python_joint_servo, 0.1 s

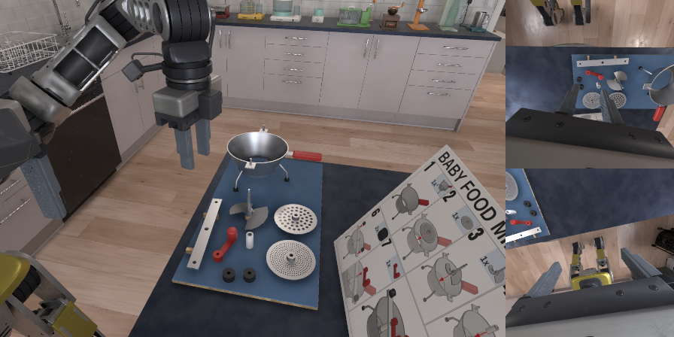R joints 140 28 -99 99 -44 98 -109, 331 -80 1222, 0 0 -100, 0 -100 0, 110. L joints 140 41 -118 99 127 -94 36, 405 197 1164, -1 0 -100, 24 97 0, 38. Torso joints 413. Base. Camera 574 -219 1438, -14 81 -57, 98 18 2
right.servo_j([2.452, 0.485, -1.731, 1.729, -0.766, 1.713, -1.903])
right.gripper.move(0.110)
left.servo_j([2.448, 0.720, -2.052, 1.725, 2.215, -1.636, 0.624])
left.gripper.move(0.038)
torso.move(0.413)
base.move(0.000, 0.000, 0.000)

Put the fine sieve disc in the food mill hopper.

right.servo_j([2.452, 0.485, -1.731, 1.728, -0.765, 1.713, -1.903])
left.servo_j([2.331, 0.685, -2.059, 1.636, 2.137, -1.577, 0.306])
left.gripper.move(0.036)
